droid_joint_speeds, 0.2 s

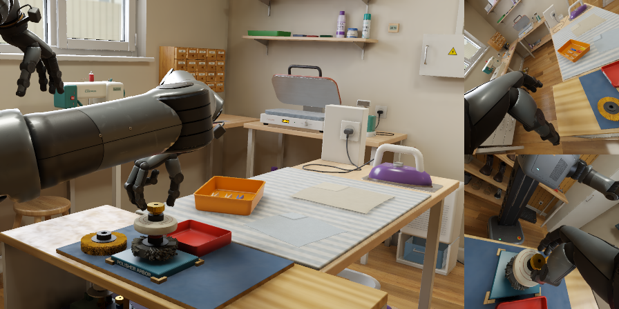R joints 87 59 -76 69 135 -102 -102, 580 -228 986, -1 0 -100, -70 72 0, 44, tips 16 17 123, 26 76 124, 6 78 125, -13 40 66. L joints 90 51 -50 99 69 -98 62, 616 75 1192, 0 0 -100, -100 0 0, 96, tips 17 13 122, 29 -106 123, 6 -107 125, -18 -107 121. Torso joints 591. Camera -351 -669 1291, 94 29 -19, 30 -95 4

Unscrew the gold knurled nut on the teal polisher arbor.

[-0.03, 0.57, -0.12, 0.62, 0.22, 0.97, 1.13, 0.55, 0.000, 0.000, 0.000, 0.000, 0.000, 0.000, 0.000, 0.000, 0.000, 0.000, 0.000, 0.000, 0.00, 0.00, 0.00, 0.00, 0.00, 0.00, 0.00, 0.00, 0.000, 0.000, 0.000, 0.000, 0.000, 0.000, 0.000, 0.000, 0.000, 0.000, 0.000, 0.000, 0.000]
